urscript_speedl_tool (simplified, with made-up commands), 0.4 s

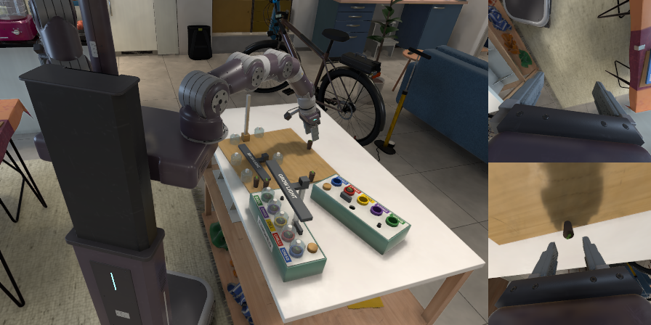R 340 719 1236, 32 94 12, -34 0 94, 49. L -656 508 1198, 0 100 0, -98 0 22, 94. Base. Camera 803, 4 58 81, 100 -6 0

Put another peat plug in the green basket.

right: speedl(in_tool([0.013, 0.000, 0.032, 0.00, 0.00, 0.00]), a=5)
right: rq_move(163)
left: speedl(in_tool([0.000, 0.000, 0.000, 0.00, 0.00, 0.00]), a=5)
left: rq_move(0)
set_base([0.000, 0.000, 0.000])
